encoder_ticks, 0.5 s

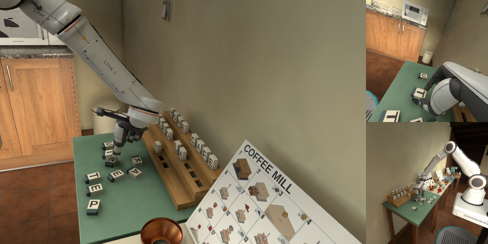R joints 8 39 101 -111 -75 89, 539 90 70, -28 13 -95, 22 97 7, 12, tips 22 42 176, 22 88 178, 10 61 93, -14 58 83, -31 58 75. Torso joints 518. Base. Camera 424 -747 620, 36 81 -46, 93 -36 8
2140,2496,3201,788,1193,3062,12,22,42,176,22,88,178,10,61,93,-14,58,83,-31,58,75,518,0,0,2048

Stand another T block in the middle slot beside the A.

2233,2426,3229,902,1313,2624,0,22,52,174,23,79,175,10,64,89,-15,60,79,-31,59,72,518,0,0,2048
